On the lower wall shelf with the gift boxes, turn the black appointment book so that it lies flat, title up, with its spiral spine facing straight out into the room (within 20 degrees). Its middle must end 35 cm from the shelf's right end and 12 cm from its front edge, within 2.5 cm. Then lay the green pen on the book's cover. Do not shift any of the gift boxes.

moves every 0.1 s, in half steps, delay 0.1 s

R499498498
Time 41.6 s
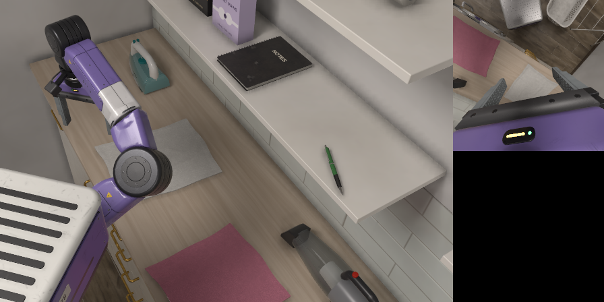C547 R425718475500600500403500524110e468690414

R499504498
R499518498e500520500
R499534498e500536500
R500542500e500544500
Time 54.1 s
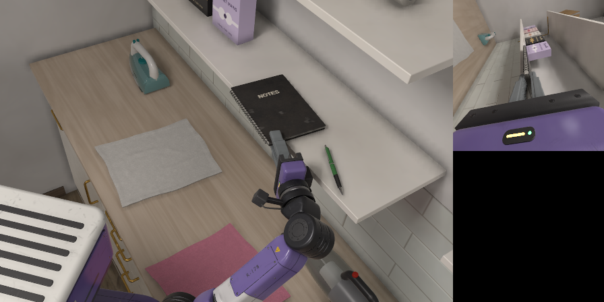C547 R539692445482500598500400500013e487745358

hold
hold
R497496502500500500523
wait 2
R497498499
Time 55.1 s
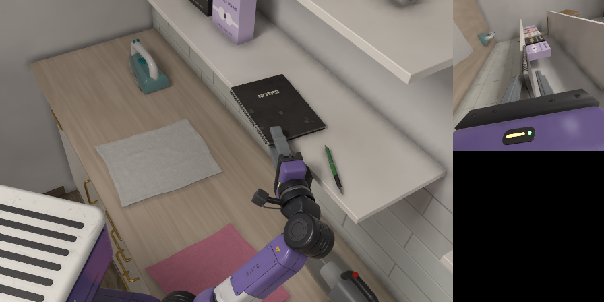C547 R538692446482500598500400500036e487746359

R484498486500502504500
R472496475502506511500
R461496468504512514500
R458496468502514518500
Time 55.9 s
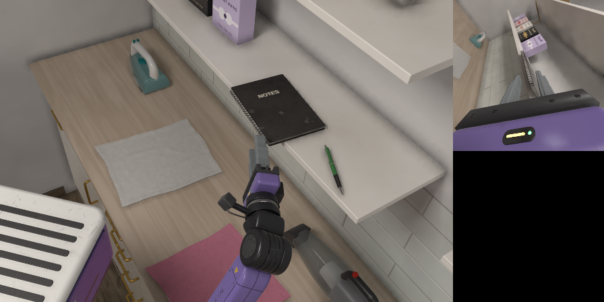C547 R528692439501498600522402498036e483759344

R480494513497522528500
R480496510498522527500
R482496512498522527500
R482494512498522527500
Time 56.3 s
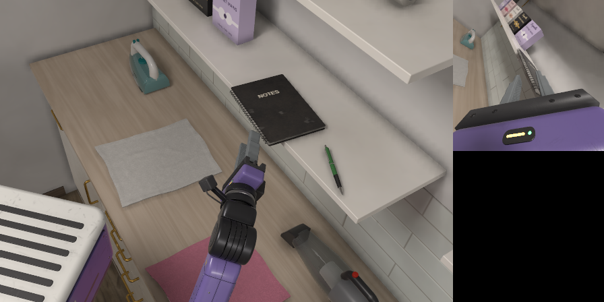C547 R524691441518502598541409494036e478757334

R483494514501522528500
R485496514504524528500
R487496513506524527500
R489496512507524526500
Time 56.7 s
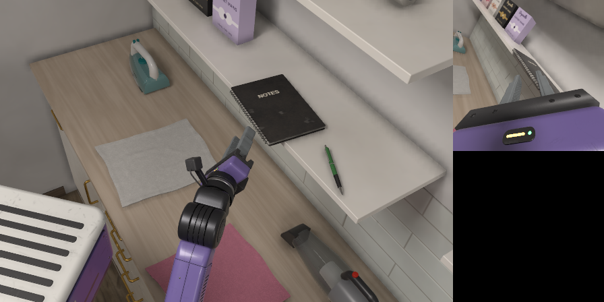C547 R521691445534507594558420485036e474747326

R490498514510524527500
R488496515510524527500
R490496514510524527500
R490496514510522522500e498464508
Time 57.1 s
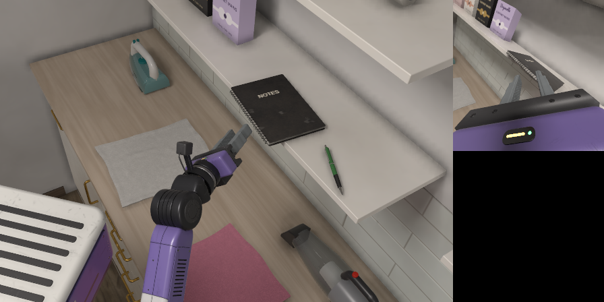C547 R519690448548509587568434469036e469736322

R493496507506514513500e517506520
Re533540533
Re539554542
Re539560546
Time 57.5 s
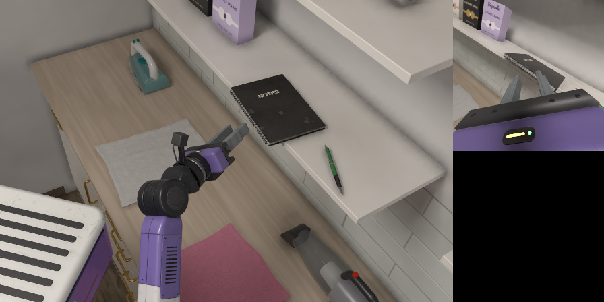C547 R518690449555510583571441461036e472735326

Re537558550
R498498501501502502540e533546555
R497498507502510511540e524512544
R493498512506518520540
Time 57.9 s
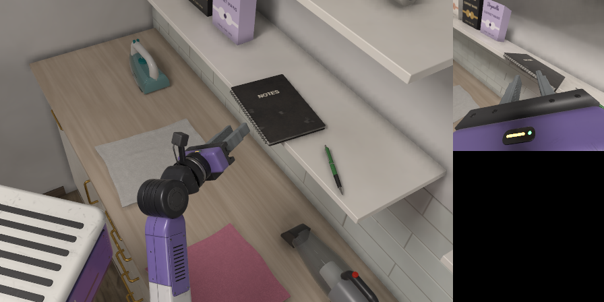C547 R518691449556511582571443460048e480747337

R490494514509524525540
R490496514510524527528
R491496515509524525500
R493496514509524525500
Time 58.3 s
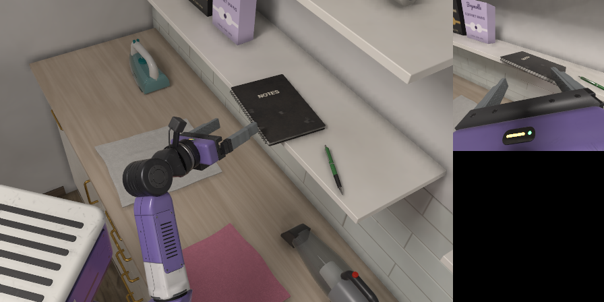C547 R517690452566518573573460444104e482740343

R493496514509524525500
R494498513509524525500
R500498512510526527500
R506498513510524527500
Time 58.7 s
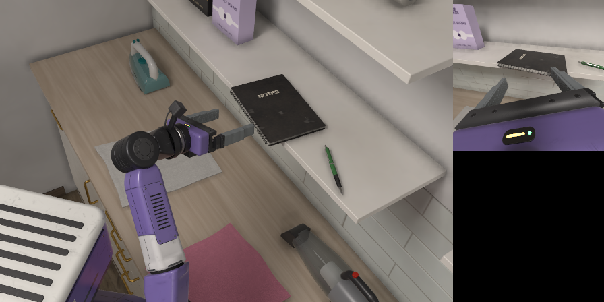C547 R516690455574527562567478429104e483730351

R506498513507524526500
R508500512507522526500
R505498511507518522500
R504498509505516516500
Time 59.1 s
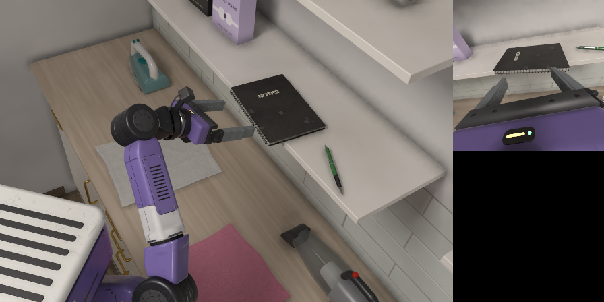C547 R518690458577539551557495418104e483720360

R500498504503510508500
hold
hold
hold
R513496506
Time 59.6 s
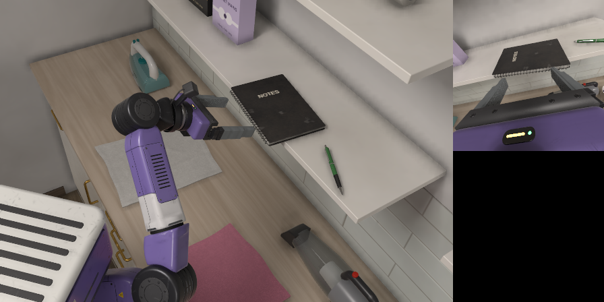C547 R519690459578542547552500415104e482717364

R529498515
R539498520
R545498521500500500500
R548498523
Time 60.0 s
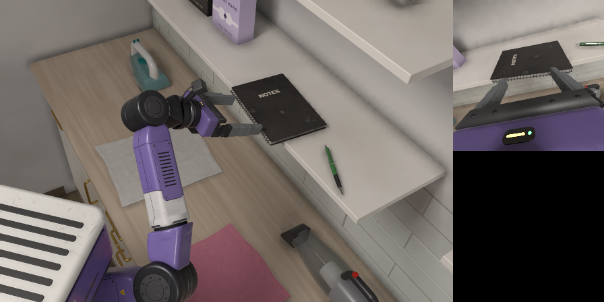C547 R524690462578542547552499415104e483717367

R548498523
R546498523
R542498521
R532498517
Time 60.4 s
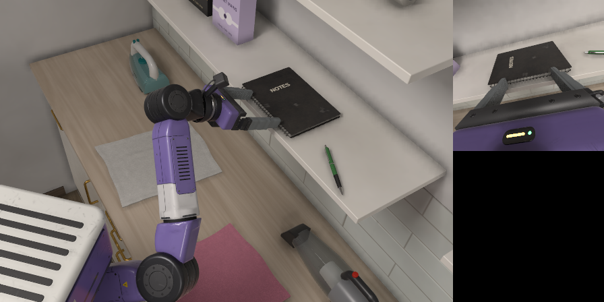C547 R535690467577543547552500415104e483718372

R523498514
R512498507
hold
hold
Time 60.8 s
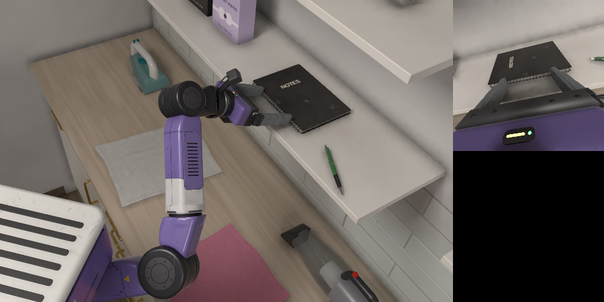C547 R541690470577542547552500415104e483718375

R493480490500498500460
R493464478500498500460e497494499
R503460457502492499460e500504486
R519470440502486499466
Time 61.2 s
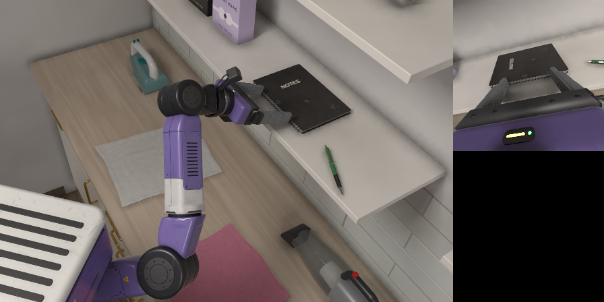C547 R540687468577542548553500415090e483717374

R536482422502480499500
R545492414502476499500
R550496411502474499500
R550498411502474499500
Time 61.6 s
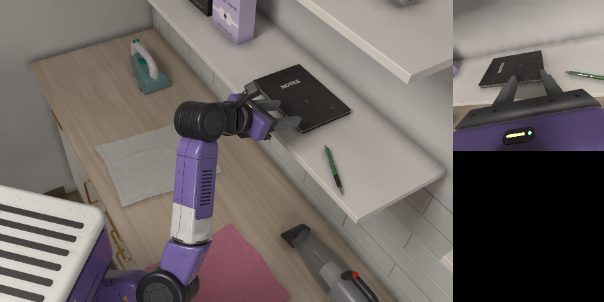C547 R548683453570542559564500423056e484722363

R548500412502474499500
R548498412502474499500
R548498412501474497500
R546498416501476497500
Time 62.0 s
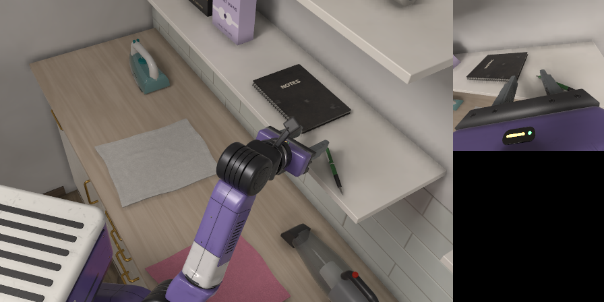C547 R559683433557541572578501438056e483726355

R537498428501480497500
R527496447502484499500
R515496471500492500500
hold
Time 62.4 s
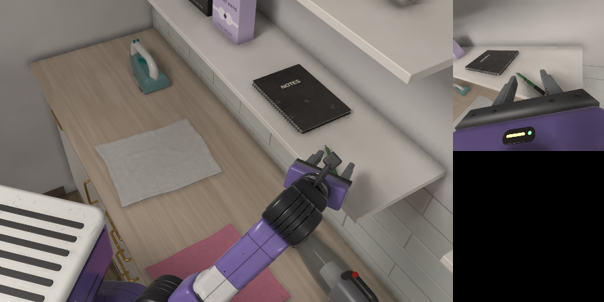C547 R568684418545539581587501451056e481720355

hold
R497498499
R497500499
R499510506
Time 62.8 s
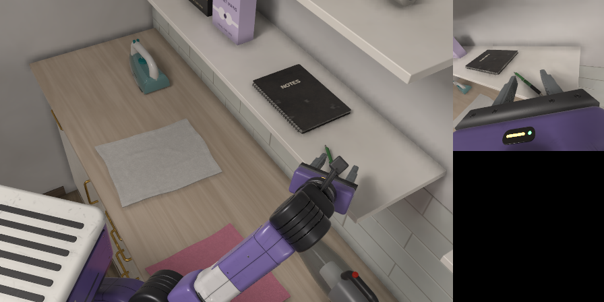C547 R569684417544539581588500452056e481718356

R500520512
R502524511500502500500
R500522507
R498518504
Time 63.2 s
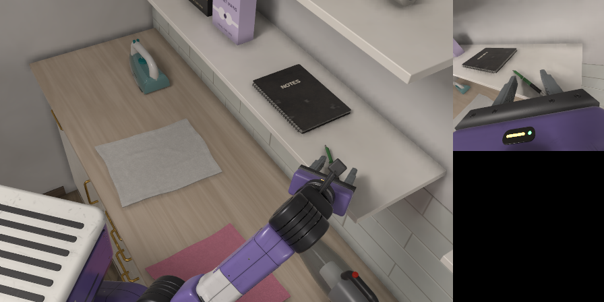C547 R570688419545539580587500451056e482723355

R497512502
R497506499
hold
hold
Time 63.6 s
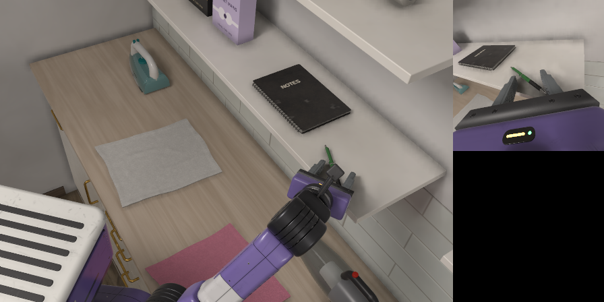C547 R570691419545539580587500451056e483727353

R496496500500500500460
R496496500500500500460
R497496499499500498460
R497496499499500498460
R497496499500500500471
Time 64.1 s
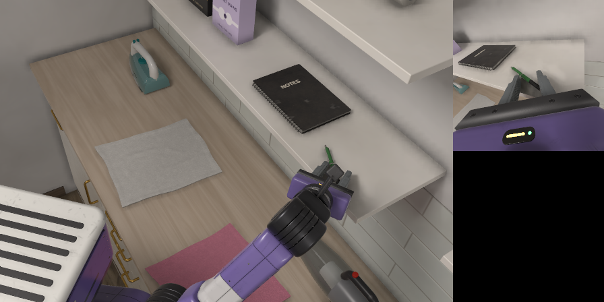C547 R570691419545539580587500451028e483727353

R497498499
hold
hold
R498494501
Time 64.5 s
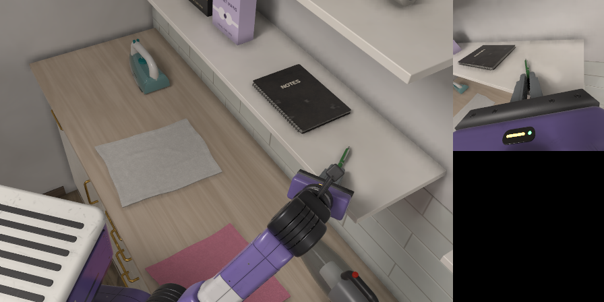C547 R570691419545539580587500451009e483727353

R500482507
R503468512
R504462517
R504466514
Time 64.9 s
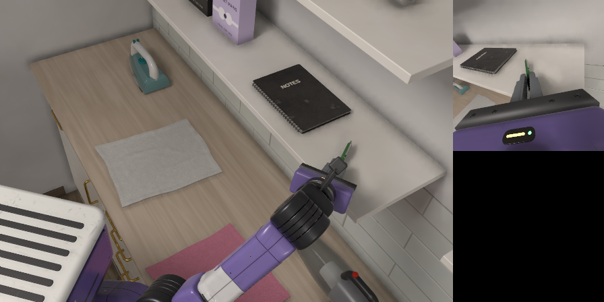C547 R571687421544539580588500452009e482723356

R501478509
hold
R499496498
hold
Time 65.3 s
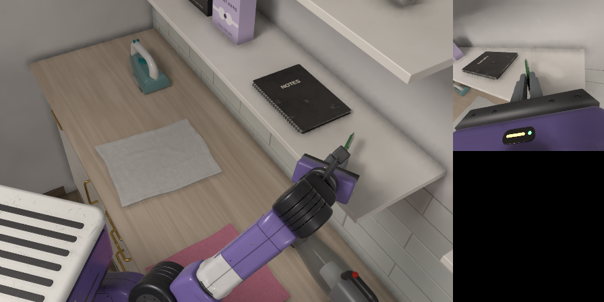C547 R572684423545540580587500451009e481717360

hold
R496496500
hold
R493496514
R487496542
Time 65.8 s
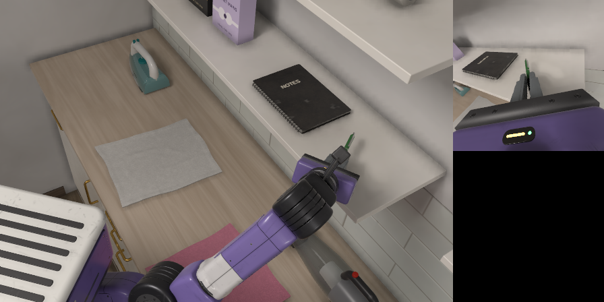C547 R572684422545539580587500451009e481717360

R479496571e514522525
R473496594
R469494603
R467494604
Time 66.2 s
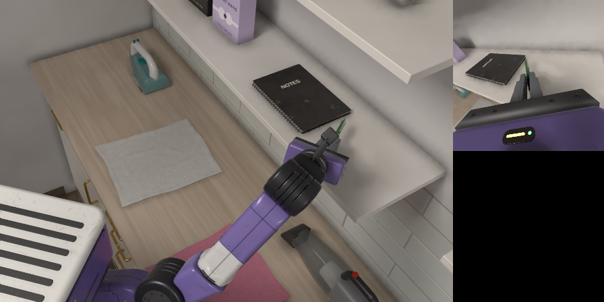C547 R568684436545540580587500451009e483720365

R469494603
R470496605
R471496602
R471498595
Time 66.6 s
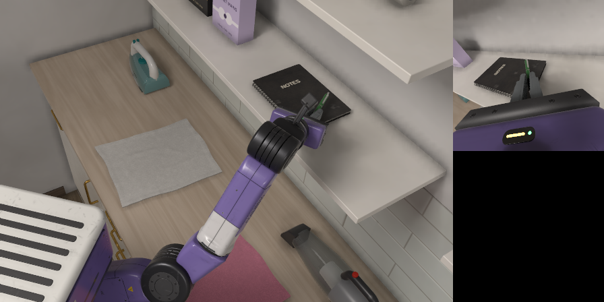C547 R561683459545540580587500451009e484721374

R475506576
R481514552
R488518529
R493514512
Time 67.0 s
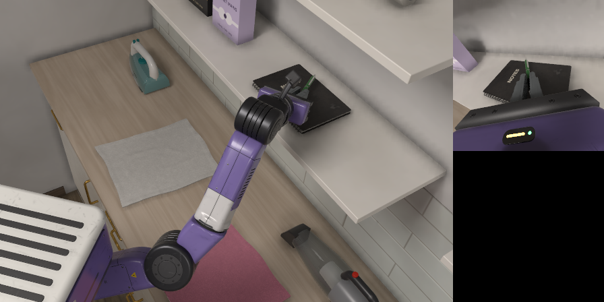C547 R556685476545540580587500451009e485722382

R497508502
R497502499
hold
hold
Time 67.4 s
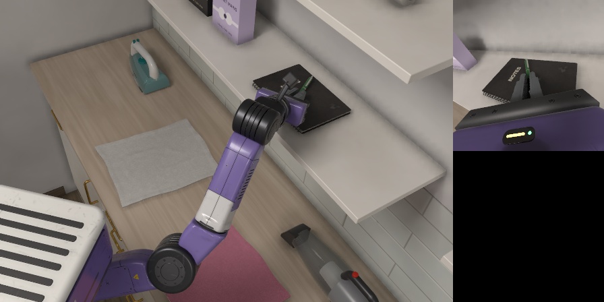C547 R556688478545539580587500451009e485724382

R496496498500500500525
hold
R497496499
hold
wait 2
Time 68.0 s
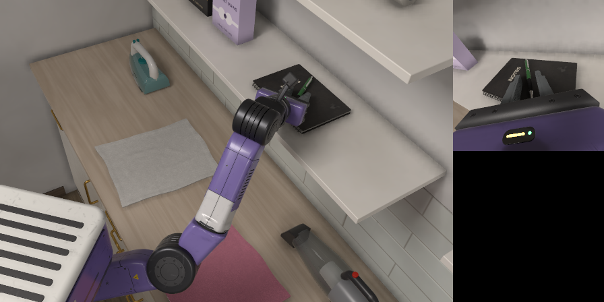C547 R556688478545539580587500451034e485724382

R495488496
R490476488
R475462476500500500540
R459454462500500500540e494488475
R440454448500500500540e496492460
